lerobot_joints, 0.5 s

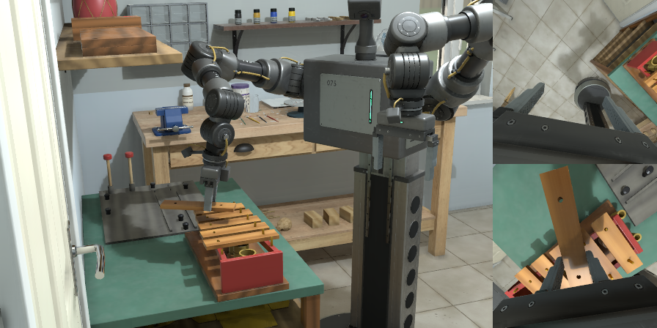R joints 108 13 -119 93 -70 10 43, 565 -162 169, 8 -12 -99, -82 -57 0, 41. L joints -38 140 43 100 -76 35 138, 499 389 364, 0 0 -100, 0 -100 0, 110. Torso joints 723. Base. Camera 1559 967 740, -68 -67 -29, -70 72 -3
{"right_j1.pos": 107.7, "right_j2.pos": 12.8, "right_j3.pos": -119.2, "right_j4.pos": 92.5, "right_j5.pos": -70.4, "right_j6.pos": 10.1, "right_j7.pos": 42.8, "right_grip.pos": 38, "left_j1.pos": -37.5, "left_j2.pos": 139.8, "left_j3.pos": 43.0, "left_j4.pos": 100.3, "left_j5.pos": -75.6, "left_j6.pos": 35.4, "left_j7.pos": 138.4, "left_grip.pos": 100, "t1.pos": 723.2, "forward.pos": 0.0, "left.pos": 0.0, "turn_left.pos": 0.0}

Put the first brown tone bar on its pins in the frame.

{"right_j1.pos": 106.1, "right_j2.pos": -6.1, "right_j3.pos": -119.5, "right_j4.pos": 75.7, "right_j5.pos": -67.9, "right_j6.pos": 16.2, "right_j7.pos": 29.3, "right_grip.pos": 30, "left_j1.pos": -37.5, "left_j2.pos": 139.8, "left_j3.pos": 43.1, "left_j4.pos": 100.4, "left_j5.pos": -75.6, "left_j6.pos": 35.3, "left_j7.pos": 138.4, "left_grip.pos": 100, "t1.pos": 723.5, "forward.pos": -0.1, "left.pos": 0.0, "turn_left.pos": 0.0}
